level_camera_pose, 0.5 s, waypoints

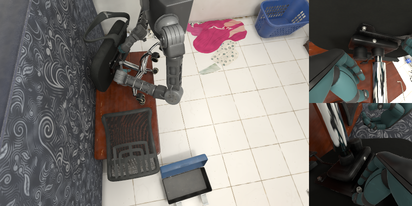R -250 1151 860, -68 63 37, -37 15 -92, 11, tips 15 28 124, 15 65 126, 7 44 74, -10 40 66. L -190 1173 677, 53 62 58, 82 -55 -17, 22, tips 15 -29 124, 21 -66 126, 4 -66 125, -12 -66 122. Base. Camera 1839, 1 94 34, 100 -1 0
R438788465432563537463515408011t500500500i500500500m500500500r500500500 L452793419553562558582445483022t500500500i500500500m500500500r500500500 B500500500

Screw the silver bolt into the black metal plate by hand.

R437788464447544572469569435011 Lm500500499r500501500
